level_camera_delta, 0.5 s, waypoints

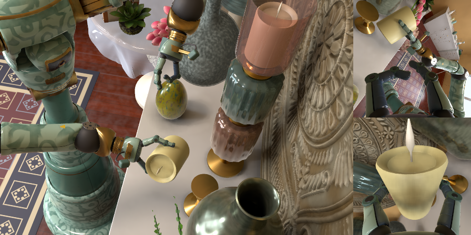R 22 690 380, 97 12 -20, -21 85 -49, 62, tips 0 -35 96, 0 37 97. L 4 591 501, -29 64 -71, -70 -65 -30, 0, tips 0 0 96, 0 -7 72. Camera 902, 5 81 58, 100 -6 0

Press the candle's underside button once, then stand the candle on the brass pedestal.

R552501491417489528485t500538488i500447475 L501499501t500500500i500500500
